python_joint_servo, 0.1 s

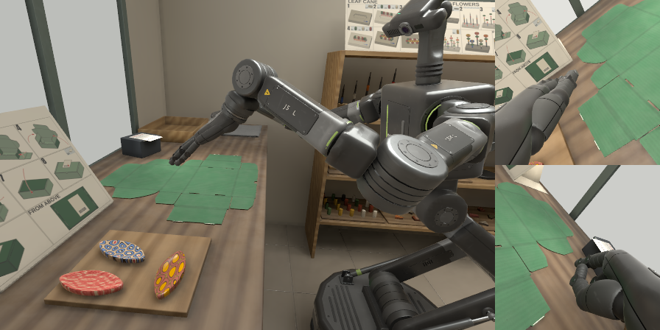R joints 68 29 -19 63 59 -66 -28, 729 -282 863, 26 15 -95, 83 48 30, 0, tips 33 78 94, 29 107 124, 6 40 64, -10 38 59, -22 37 55. L joints 90 46 -58 87 69 -83 32, 618 250 936, -10 -11 -99, -99 10 9, 28, tips 55 -104 74, 26 -141 100, 5 -153 102, -18 -145 98, -40 -120 88. Torso joints 177. Base. Camera 506 849 1167, 6 -93 -35, -100 -8 4
right.servo_j([1.179, 0.499, -0.336, 1.094, 1.037, -1.147, -0.484])
right.gripper.move(0.000)
right.move_thumb(0.033, 0.078, 0.094)
right.move_index(0.029, 0.107, 0.124)
right.move_middle(0.006, 0.040, 0.064)
right.move_ring(-0.010, 0.038, 0.059)
right.move_little(-0.022, 0.037, 0.055)
left.servo_j([1.568, 0.801, -1.011, 1.511, 1.212, -1.452, 0.559])
left.gripper.move(0.028)
left.move_thumb(0.055, -0.104, 0.074)
left.move_index(0.026, -0.141, 0.100)
left.move_middle(0.005, -0.153, 0.102)
left.move_ring(-0.018, -0.145, 0.098)
left.move_little(-0.040, -0.120, 0.088)
torso.move(0.177)
base.move(0.000, 0.000, 0.000)

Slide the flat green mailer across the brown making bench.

right.move_thumb(0.032, 0.078, 0.094)
right.move_index(0.029, 0.111, 0.121)
right.move_middle(0.005, 0.040, 0.064)
right.move_little(-0.021, 0.037, 0.055)
left.servo_j([1.504, 0.715, -1.022, 1.345, 1.201, -1.340, 0.464])
left.move_thumb(0.055, -0.104, 0.075)
left.move_index(0.027, -0.143, 0.097)
left.move_little(-0.040, -0.122, 0.086)
